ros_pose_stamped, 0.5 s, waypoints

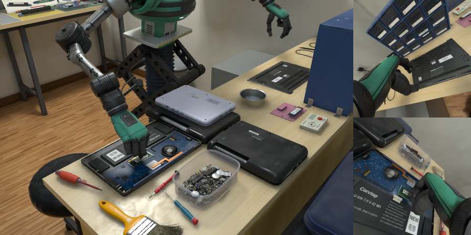R 360 -606 27, 0 1 -100, 99 -17 0, 0, tips 21 44 80, 17 48 124, 6 44 74, -10 40 66, -22 39 60. L 425 287 161, 3 0 -100, -100 1 -3, 40, tips 15 -20 124, 23 -74 125, 6 -74 125, -10 -40 66, -21 -39 60. Base. Camera 871 -1137 584, -50 70 -51, 82 57 -2
right_pose: {position: {x: 0.3598, y: -0.6056, z: 0.0271}, orientation: {x: -0.765, y: -0.644, z: -0.002, w: 0.002}}
right_gripper: {position: 0.0000}
right_thumb: {thumb_x: 0.0209, thumb_y: 0.0440, thumb_z: 0.0802}
right_index: {index_x: 0.0172, index_y: 0.0476, index_z: 0.1245}
right_middle: {middle_x: 0.0064, middle_y: 0.0438, middle_z: 0.0741}
right_ring: {ring_x: -0.0095, ring_y: 0.0400, ring_z: 0.0664}
right_little: {little_x: -0.0223, little_y: 0.0389, little_z: 0.0597}
left_pose: {position: {x: 0.4249, y: 0.2873, z: 0.1614}, orientation: {x: -0.704, y: 0.710, z: -0.008, w: 0.011}}
left_gripper: {position: 0.0397}
left_thumb: {thumb_x: 0.0153, thumb_y: -0.0196, thumb_z: 0.1243}
left_index: {index_x: 0.0234, index_y: -0.0741, index_z: 0.1251}
left_middle: {middle_x: 0.0063, middle_y: -0.0745, middle_z: 0.1251}
left_ring: {ring_x: -0.0100, ring_y: -0.0398, ring_z: 0.0659}
left_little: {little_x: -0.0215, little_y: -0.0392, little_z: 0.0600}
base: {forward: 0.0000, left: 0.0000, turn_left: 0.000}

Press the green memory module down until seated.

right_pose: {position: {x: 0.3639, y: -0.6062, z: 0.0262}, orientation: {x: -0.765, y: -0.644, z: -0.002, w: 0.002}}
right_thumb: {thumb_x: 0.0208, thumb_y: 0.0444, thumb_z: 0.0806}
right_index: {index_x: 0.0165, index_y: 0.0490, index_z: 0.1249}
right_middle: {middle_x: 0.0066, middle_y: 0.0437, middle_z: 0.0746}
right_ring: {ring_x: -0.0095, ring_y: 0.0400, ring_z: 0.0663}
right_little: {little_x: -0.0223, little_y: 0.0390, little_z: 0.0597}
left_pose: {position: {x: 0.4252, y: 0.2872, z: 0.1613}, orientation: {x: -0.704, y: 0.710, z: -0.007, w: 0.011}}
left_gripper: {position: 0.0402}
left_thumb: {thumb_x: 0.0154, thumb_y: -0.0187, thumb_z: 0.1243}
left_index: {index_x: 0.0234, index_y: -0.0739, index_z: 0.1256}
left_middle: {middle_x: 0.0063, middle_y: -0.0746, middle_z: 0.1251}
left_ring: {ring_x: -0.0102, ring_y: -0.0397, ring_z: 0.0657}
left_little: {little_x: -0.0213, little_y: -0.0392, little_z: 0.0601}
base: {forward: 0.0001, left: 0.0000, turn_left: 0.000}
